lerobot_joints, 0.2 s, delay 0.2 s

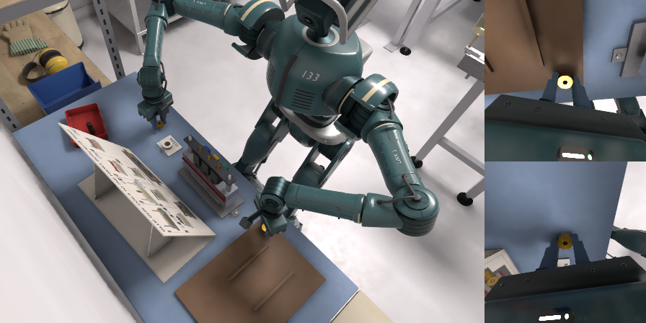R joints 94 66 -107 115 -95 77 -50, 402 -297 23, 1 0 -100, -99 -16 -1, 26. L joints 105 53 -119 119 -91 71 44, 390 220 30, 0 1 -100, -34 -94 -1, 26. Torso joints 368. Base. Camera 759 438 984, -41 -38 -83, -74 67 6
{"right_j1.pos": 94.0, "right_j2.pos": 66.3, "right_j3.pos": -106.7, "right_j4.pos": 115.1, "right_j5.pos": -94.6, "right_j6.pos": 77.0, "right_j7.pos": -49.8, "right_grip.pos": 24, "left_j1.pos": 105.0, "left_j2.pos": 52.7, "left_j3.pos": -118.8, "left_j4.pos": 119.1, "left_j5.pos": -90.5, "left_j6.pos": 71.4, "left_j7.pos": 44.2, "left_grip.pos": 24, "t1.pos": 368.3, "forward.pos": 0.0, "left.pos": 0.0, "turn_left.pos": 0.0}

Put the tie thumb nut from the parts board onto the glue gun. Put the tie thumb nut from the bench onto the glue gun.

{"right_j1.pos": 101.4, "right_j2.pos": 61.5, "right_j3.pos": -103.6, "right_j4.pos": 116.8, "right_j5.pos": -87.2, "right_j6.pos": 84.0, "right_j7.pos": -44.4, "right_grip.pos": 18, "left_j1.pos": 113.2, "left_j2.pos": 51.6, "left_j3.pos": -114.2, "left_j4.pos": 119.1, "left_j5.pos": -80.6, "left_j6.pos": 78.7, "left_j7.pos": 43.5, "left_grip.pos": 18, "t1.pos": 368.6, "forward.pos": 0.0, "left.pos": 0.0, "turn_left.pos": 0.0}
